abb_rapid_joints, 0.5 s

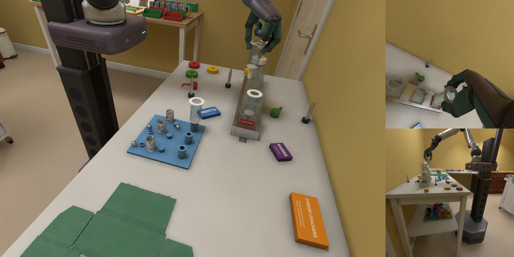R joints 49 34 54 101 -63 32 51, 599 -75 1110, 0 0 -100, 98 -21 -1, 28, tips 16 23 124, 24 65 126, 6 67 125, -10 42 60, -22 40 55. Torso joints 781. Base. Camera 582 -708 1289, -18 76 -63, 96 28 7
MoveAbsJ [49.1,34.2,53.9,100.7,-62.9,31.9,50.9], vmax, fine, tool0;
g_MoveTo 28.0;
Set_thumb [15.8,22.9,124.5];
Set_index [23.7,65.1,125.6];
Set_middle [6.5,66.6,125.1];
Set_ring [-10.0,41.8,60.2];
Set_little [-21.7,40.3,54.9];
Set_torso [781.4];
Set_base [0.0,0.0,0.0];

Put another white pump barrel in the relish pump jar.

MoveAbsJ [36.2,38.6,45.7,99.3,-73.5,30.9,65.4], vmax, fine, tool0;
g_MoveTo 13.0;
Set_thumb [16.3,27.1,124.0];
Set_index [23.2,61.9,124.8];
Set_middle [6.4,64.0,124.4];
Set_little [-21.4,40.3,55.0];
Set_base [-0.1,0.2,0.0];
